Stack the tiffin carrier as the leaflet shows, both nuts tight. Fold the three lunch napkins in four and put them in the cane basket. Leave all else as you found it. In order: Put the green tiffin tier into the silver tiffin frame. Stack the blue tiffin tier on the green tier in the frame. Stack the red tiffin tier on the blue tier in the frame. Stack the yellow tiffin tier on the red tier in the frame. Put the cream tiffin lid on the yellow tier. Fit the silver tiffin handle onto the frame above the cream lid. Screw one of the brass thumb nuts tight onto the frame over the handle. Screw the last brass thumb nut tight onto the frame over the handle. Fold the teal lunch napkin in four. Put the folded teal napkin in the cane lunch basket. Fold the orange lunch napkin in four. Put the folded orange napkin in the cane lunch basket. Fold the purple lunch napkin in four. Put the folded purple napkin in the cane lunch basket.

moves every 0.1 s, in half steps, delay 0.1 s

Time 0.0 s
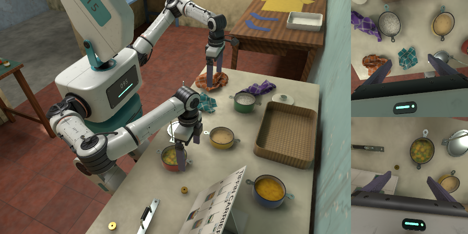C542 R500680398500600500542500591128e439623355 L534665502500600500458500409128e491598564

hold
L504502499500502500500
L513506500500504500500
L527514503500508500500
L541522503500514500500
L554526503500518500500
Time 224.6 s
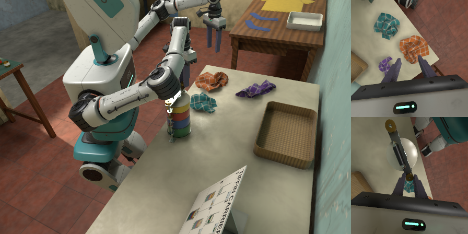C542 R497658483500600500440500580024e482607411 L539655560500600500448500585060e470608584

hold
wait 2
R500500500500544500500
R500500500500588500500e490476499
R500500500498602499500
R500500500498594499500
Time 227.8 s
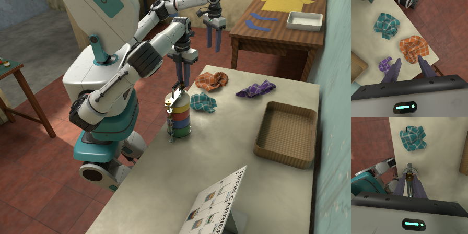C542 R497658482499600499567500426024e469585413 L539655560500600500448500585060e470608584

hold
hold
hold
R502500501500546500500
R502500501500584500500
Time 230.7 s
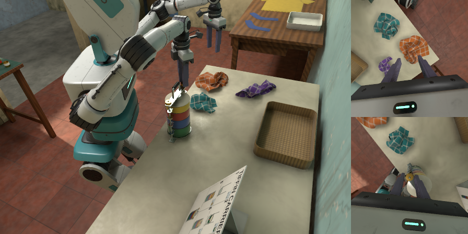C542 R497656483500600500544500410035e466583414 L539655560500600500448500585060e470608584

R500482500500462500500
R500482500500462500500
R500480500499462502500
R499478497499462502500
R499480497500462500500
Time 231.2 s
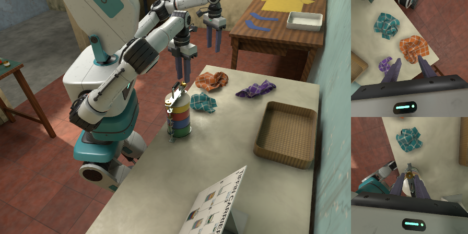C542 R497650482500600500576500435035e468585413 L539655560500600500448500585060e470608584

R499480497500462500500
R497482495500462500500
R498484493500462500500e498498493
R496484492500462500500
R493486489500462500500
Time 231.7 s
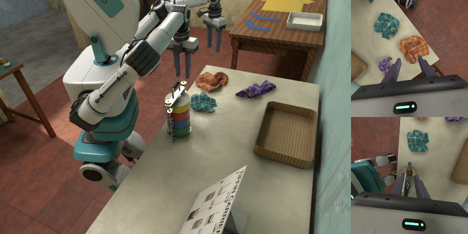C542 R497645481500600500593500464035e469585412 L539655560500600500448500585060e470608584

R491490484500462500500
R492492480500462500500
R490494478500464500500
R487496475500464500500
R486498472500462500500
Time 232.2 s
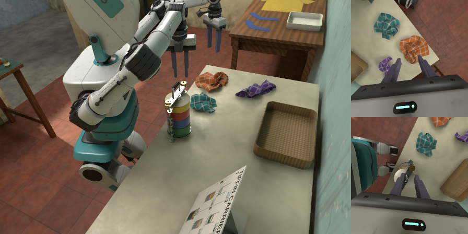C542 R494643475500600500600500503035e470587405 L539655560500600500448500585060e470608584

R486498472499462502500
R486498472497462501500
R486500472498462499500
R486500472500462500500
R487500470499462502500e499506470
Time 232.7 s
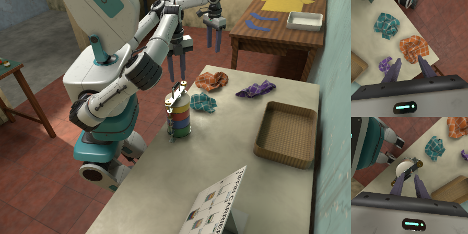C542 R490643468501600500593500536035e470589396 L539655560500600500448500585060e470608584

R488500473499462502500e497506472
R486500472500464500500
R486500472500464500500
R488500473500462500500
R488500473499462502500
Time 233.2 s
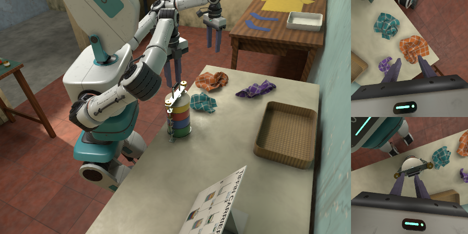C542 R487642460500600500574499567035e470592388 L539655560500600500448500585060e470608584

R488500473499462502500
R487502475498462499500
R487502475498462499500
R487504477499462502500e490502478
R490506480499462502500e484492478
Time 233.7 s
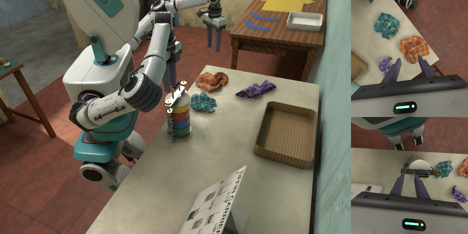C542 R483643453500600500544500590035e470596381 L539655560500600500448500585060e470608584

R492506485500462500500e491500482
R496508488500462500500
R497512491500462500500
R496512494500462500500
R497512495500464500500e499504496
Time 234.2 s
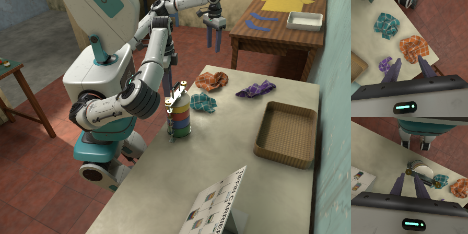C542 R481645449500600500508500600035e470599378 L539655560500600500448500585060e470608584

R499512497500464500500e491492495
R498512499500462500500e499500497
R501512498500462500500e506512500
R501512498500462500500e510516501
R500510500500462500500e510514501
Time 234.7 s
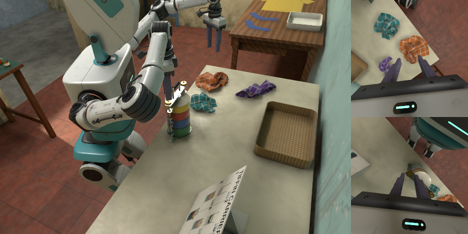C542 R481649449500600500472500596035e470600377 L539656560500600500448500585060e470608584

R500508500500462500500e508510503
R500506500500462500500e498498499
R500504500500462500500e496494501
R500502500500462500500
R500502500500466500500
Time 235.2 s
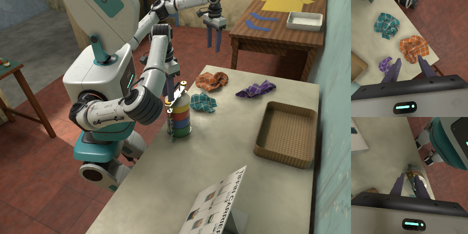C542 R481651449500600500439500579035e471601377 L539655560500600500448500585060e470608584

R500502500500480500500
hold
hold
R500502500500500500500
R500506500
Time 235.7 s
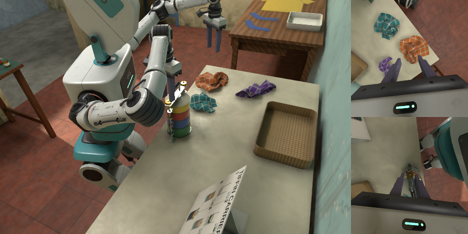C542 R481651449500600500429500571035e471603377 L539655560500600500448500585060e470608584

R498510499
R498514499
R497516501
R499518502
R500516500e501502498
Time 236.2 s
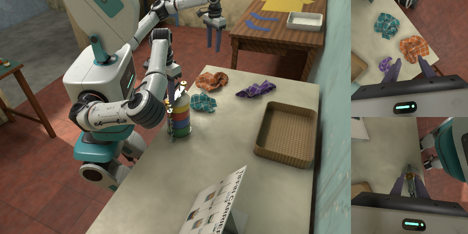C542 R481655449500600500429500571035e472604376 L539655560500600500448500585060e470608584

R500514500e499500497
R500510500
R500506500
hold
R500502500
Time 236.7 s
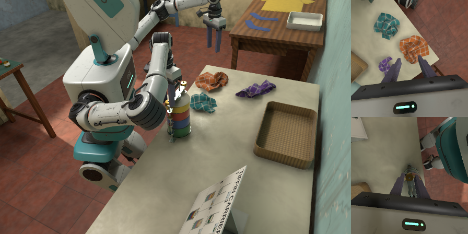C542 R481657449500600500429500571035e472605376 L539655560500600500448500585060e470608584

R500502500500500500465
R500500500
hold
hold
hold
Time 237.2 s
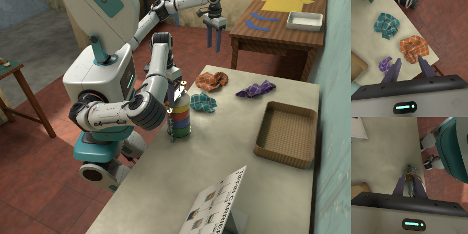C542 R481657449500600500429500571026e472605376 L539655560500600500448500585060e470608584

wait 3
R500500500500542500500
R500500500500586500500e484474499
R500500500500602500500
R500500500500596500500
R500500500500558500500
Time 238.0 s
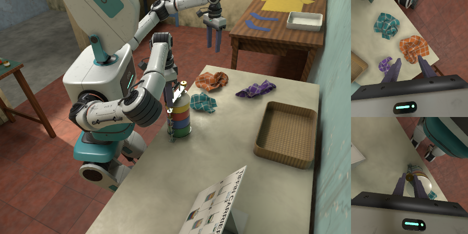C542 R481658449500600500482500598026e469600375 L539655560500600500448500585060e470608584

R499498502500522500500
hold
hold
R500498500500500500510
hold
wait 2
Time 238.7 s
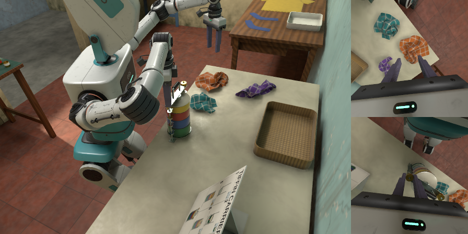C542 R481658449500600500500500600026e468599375 L539655560500600500448500585060e470608584

hold
R500500500
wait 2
R500494500e496492501
R500484500e493488502
R499468497e491486501
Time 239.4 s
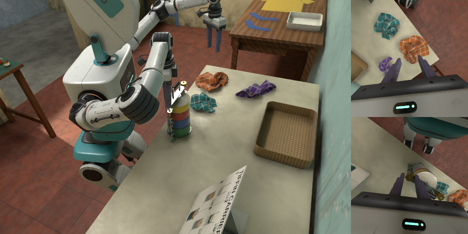C542 R481656449500600500500500600036e468598376 L539655560500600500448500585060e470608584

R500456494e488484498
R508452484500504500500
R513456468500508500503
R523468449500512500500
R530480434500516500500
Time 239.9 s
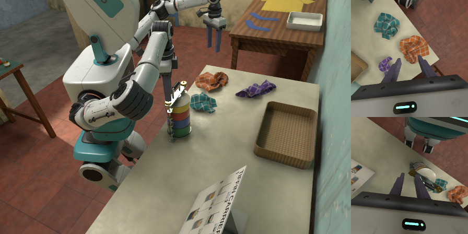C542 R483645443500600500504500600036e464595372 L539655560500600500448500585060e470608584

R533486427500520500500
R536488423500520500500e467504460
R532490429498518499500e464494469
R527490439498514499500e465490478
R521492456498510499500e477492486
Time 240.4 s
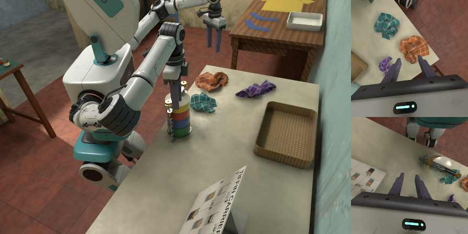C542 R492641424500600500521500598039e455597362 L539655560500600500448500585060e470608584

R513494473500508500500
R506498487
hold
R500500500498500499500
hold
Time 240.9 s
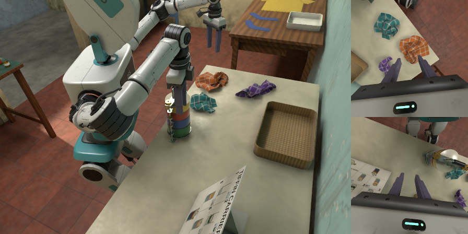C542 R494640419500600500526500597039e454597360 L539655560500600500448500585060e470608584

hold
L496500494500496500500
R503496499 L491500489500492500497
R501494496 L482500477500486500500
R501494496500500500503 L475502468500478500500
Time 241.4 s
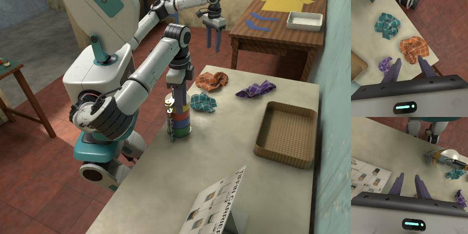C542 R495640418500600500526500597039e454596360 L537656558500600500444500583060e469608585

R501492496 L468502462500474500500
R502490494500500500508e489488501 L467502460499472502500
R503488491e485484501 L466502457499472502497
R503486491500500500514e487486502 L463504454498472499495
R503484491e489488503 L463504454498470499500
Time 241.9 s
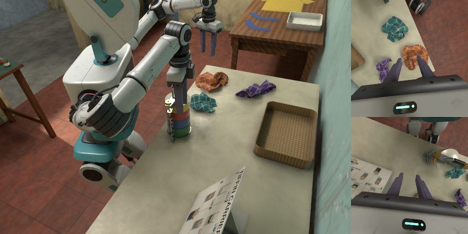C542 R495637416500600500526500597053e451594361 L528656547500600500425500566052e467607587

R504482489500500500506e489488503 L465502454499468502500
R504484489e489488503 L465502454499470502500
R504486489e491488503 L465502454500470500495
R503486491 L465504454498470499500
R503488492 L464504456497470501500e498484493
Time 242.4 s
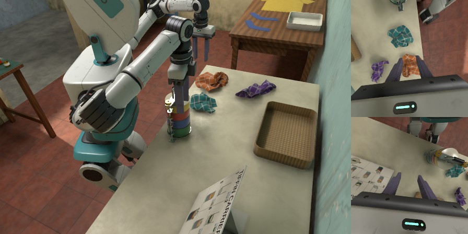C542 R496632414500600500526500597059e449591362 L518657534501600500409501541047e466605586

R504490495 L467502460499472502500
R504494495e492490504 L473502466499476502500
R501496496e488488504 L481502475499484502500
R501496498e491490503 L488500485500490500500
hold
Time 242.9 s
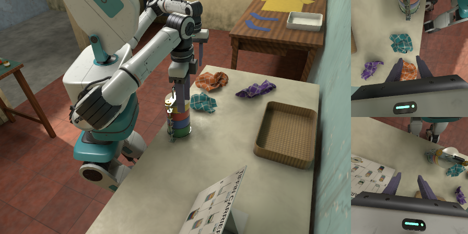C542 R497630412500600500526500597059e447589362 L511658525500600500402500521047e466601584

hold
L500502500
hold
hold
B497500506
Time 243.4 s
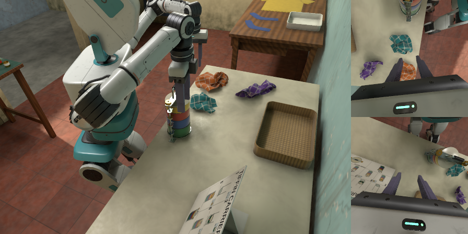C542 R497630412500600500526500597059e447588362 L511658524500600500402500519047e466601584

B492500516
R497498501 B487500527
L497498503 B482499537
R499498502 B477499546
R499500502 B473499555
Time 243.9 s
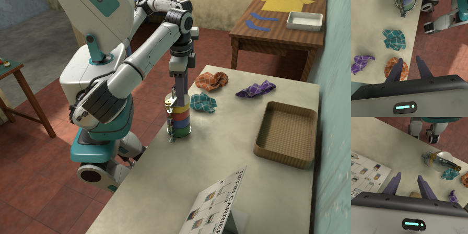C542 R495630423499600500514500599059e451588368 L496658537500600500400500508047e444601591

B470498563
R499500502 B467498569
B465498573
L497500501 B464497575
B463497576
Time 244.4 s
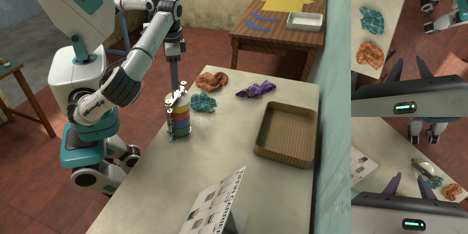C542 R486630449500600499487500599059e459588384 L456658558500600500402500481047e393601596

B463497576
B464498574
B467498570
B469498565
L503500499 B472498559
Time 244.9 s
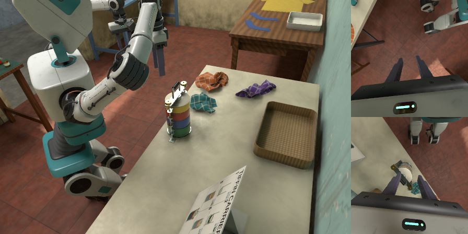C542 R470630472500600499461501592059e462588402 L411658569501600500411501455047e339602588

B476499551
B480499541
B485499531
R503500499 L503500499 B490500521
R503500499 B496500510
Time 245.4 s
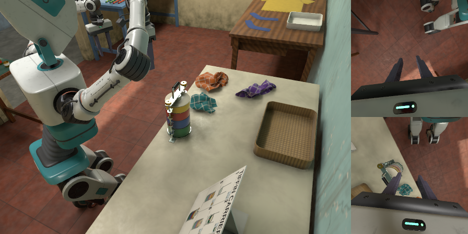C542 R459630482500600500447500585059e461588411 L386658568500600501419501442047e313601577

R503500499 L504502501 B503500502
B513500499
R502502501 L502500501 B525500499
R501502504500500500500 B537500500
R503502503 B546500501
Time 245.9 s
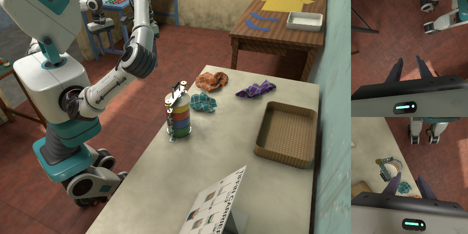C542 R467630488500600500447500585059e469588418 L394657575500600501419501442047e321601583

B553500501
B559500500
B562500500
B563500500
B562500500
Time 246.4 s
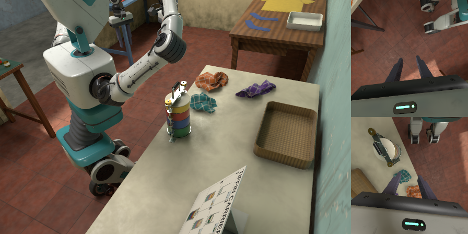C542 R491630510500600500447500585059e493588440 L419658597500600500419500442047e345601605

B559500500
B553500501
B545500501
B535500500
B525500500
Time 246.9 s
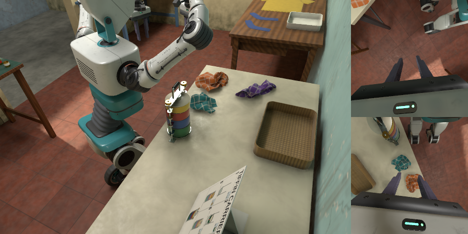C542 R512630529500600500447500585059e514588459 L439658616500600500419500442047e365601624

B514500500
B504500498
B500500493
B501500485
B504500475
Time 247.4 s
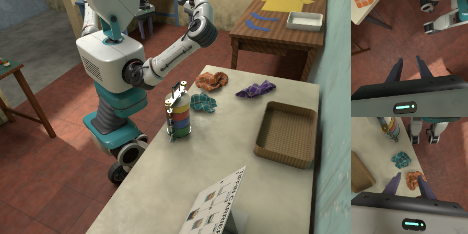C542 R515630529500600500449500586059e516588459 L444658617500600500417501444047e371601627

L504502501 B505500467
R501500498 B506500459
B507500452
B508500445
L503500499 B509500439
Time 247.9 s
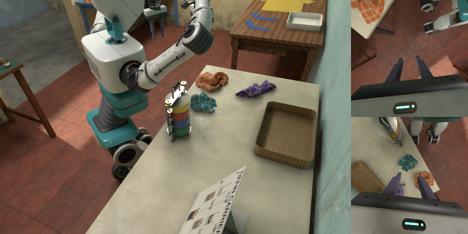C542 R521630510500600500466500594059e509588443 L469658610500600500408500460047e395601633

B510499434
R501500498 B510499429
B510499425
B510499423
B511499422
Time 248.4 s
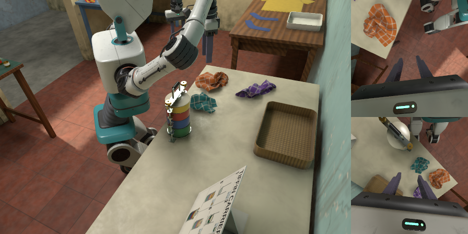C542 R523630483500600500491500600059e493589420 L498658594500600500401500485047e436601634

B511500420
B511500420
R498500499 B511499422
B511499424
B510499426
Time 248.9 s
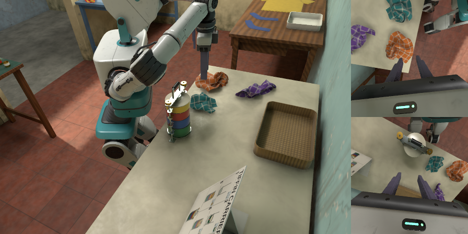C542 R516630453500600500522500598059e468589401 L526658565500600500401500515047e479601623

B509499430
B509499435
B508500441
R502500501 B507500447
L499500502 B507500454
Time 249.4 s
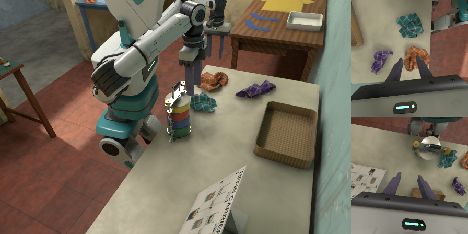C542 R504630430500600500545500589059e445589392 L541658537500600500408500539047e509601605

B506500462
B504500470
R501500503 L499500502 B503500478
B502500486
L499500502
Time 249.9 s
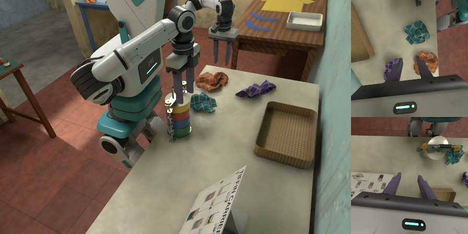C542 R498630422500600500554500584059e435588390 L545658524500600500413500549047e521601595

hold
hold
hold
hold
L499510496
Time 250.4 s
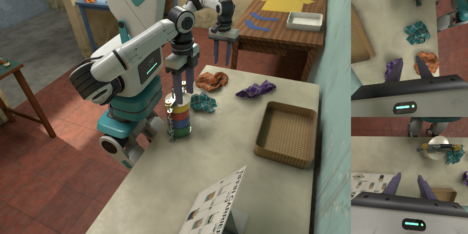C542 R498630422500600500554500584059e435588390 L545658524501600500413500549047e521601595

L496524492500502500497
L494542485
L494558479500502500500
L494570475
L491578470500504500496e518512478
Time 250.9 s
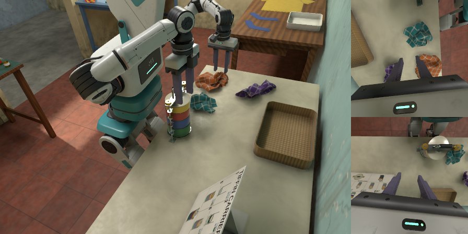C542 R498630422500600500554500584059e435588390 L544671520500600501413500550044e525605592

L490582467
L491582470498504499500
L492580472498504499500
L492576474498504499500
L494568481e516520478
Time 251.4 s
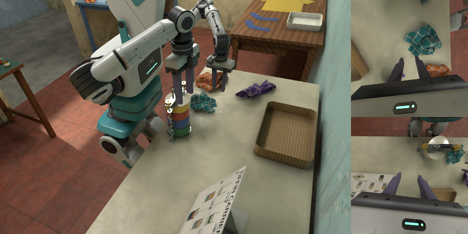C542 R498630422500600500554500584059e435588390 L541693512501600500416500554040e531611584

L496560488e513518481
L498552493e509514484
L499546497500502500500e508514488
L500538500e508520496
L499532502e506516496
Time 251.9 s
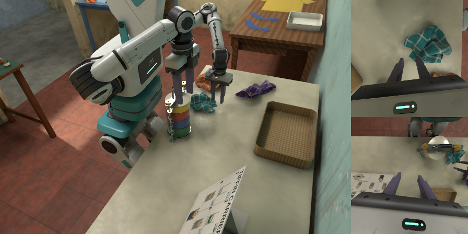C542 R498630422500600500554500584059e435588390 L541708510500600501416500555040e534616580

L497526503
L493520502
L494516504
L497514503
L497512503
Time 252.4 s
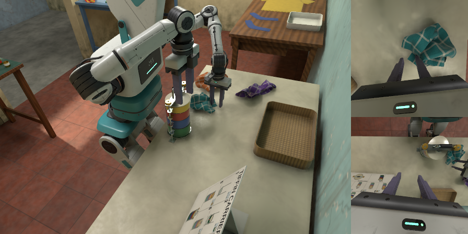C542 R498630422500600500554500584059e435588390 L540713511501600500416500554040e535618580

L497508501
hold
L500506500
hold
hold
L500506500500500500493
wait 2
